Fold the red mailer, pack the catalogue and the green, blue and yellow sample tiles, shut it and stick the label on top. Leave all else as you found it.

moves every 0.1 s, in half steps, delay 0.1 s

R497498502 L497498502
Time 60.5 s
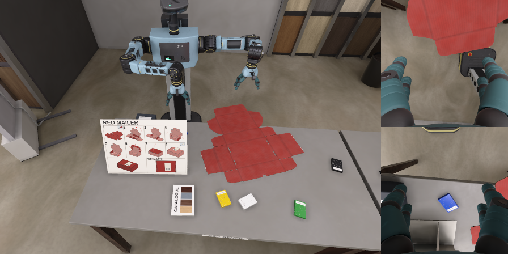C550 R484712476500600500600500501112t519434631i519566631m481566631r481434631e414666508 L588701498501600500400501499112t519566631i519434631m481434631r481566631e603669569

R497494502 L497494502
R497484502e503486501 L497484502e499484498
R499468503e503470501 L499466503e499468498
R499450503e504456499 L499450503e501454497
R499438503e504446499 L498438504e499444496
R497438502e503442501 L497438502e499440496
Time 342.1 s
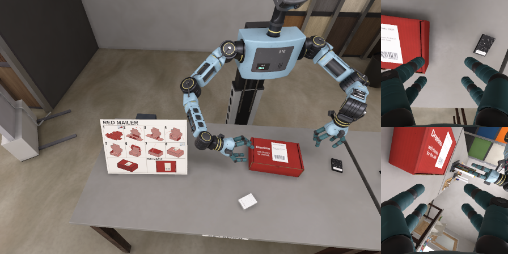C550 R568706382594535498534411532059t519462631i519538631m481537631r481462631e503673458 L660700389500600500600500492060t519538631i519462631m481461631r481537631e704662450

hold
hold
hold
hold
hold
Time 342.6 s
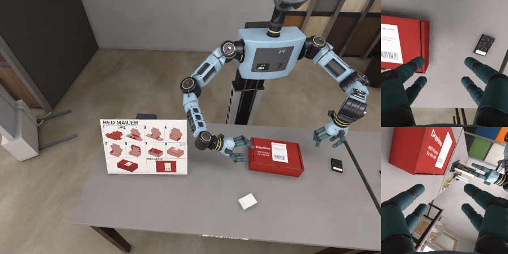C550 R568706382594535498534411532059t519462631i519538631m481537631r481462631e503673458 L660700389500600500600500492060t519538631i519462631m481461631r481537631e704662450

done
